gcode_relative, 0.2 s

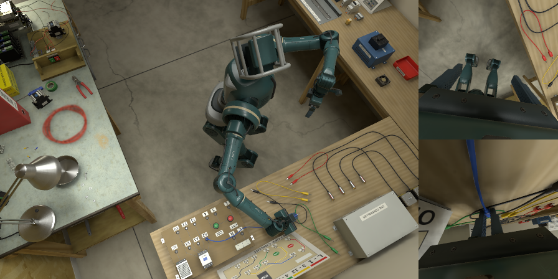R 453 -513 16, 50 55 -67, -73 68 1, 11. L 352 -14 249, 0 0 -100, 0 -100 0, 110. Base. Camera 119 -884 1532, -13 37 -92, 94 34 1

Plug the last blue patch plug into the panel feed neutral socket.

T1 G91 G1 X-2.6 Y-2.0 Z0.0 A0.0 B0.0 C0.0 S0.0
